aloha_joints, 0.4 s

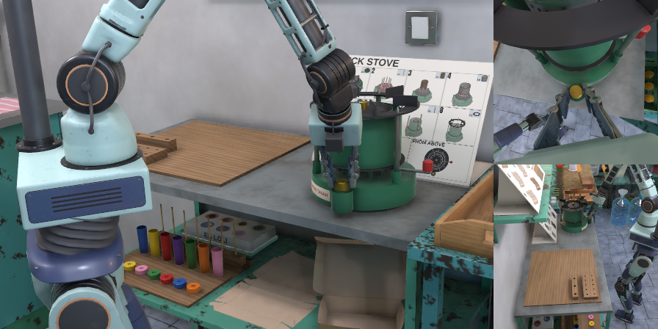R joints 15 33 -4 118 59 36 -128, 508 -17 949, 27 41 -87, 86 -52 2, 30. Torso joints 427. Base. Camera -43 -1182 1408, 27 91 -31, 95 -30 -5
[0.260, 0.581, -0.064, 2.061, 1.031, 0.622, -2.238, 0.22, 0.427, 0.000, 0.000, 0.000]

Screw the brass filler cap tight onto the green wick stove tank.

[0.218, 0.473, 0.016, 2.284, 1.642, 0.299, -2.267, 0.20, 0.427, 0.000, 0.000, 0.000]
